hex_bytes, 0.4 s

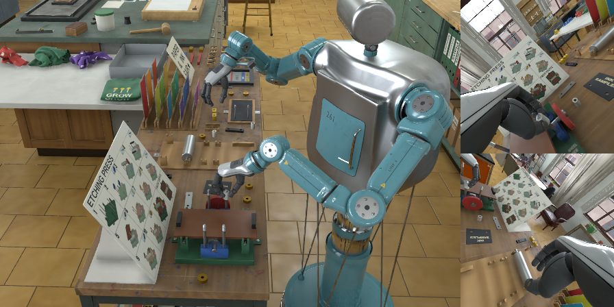R -50 739 1533, 0 100 0, -88 0 -47, 27, tips 14 26 124, 21 68 125, 4 68 125. L -10 833 1112, -15 99 6, 98 15 -10, 8, tips 16 -34 124, 23 -58 125, 7 -56 125. Base. Camera 949, 0 53 85, 100 0 0

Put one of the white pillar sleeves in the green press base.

800800800800800800B6F8008008008008008008008008007F08519DA800800800FFF7F68158078037F4804800800800800800800
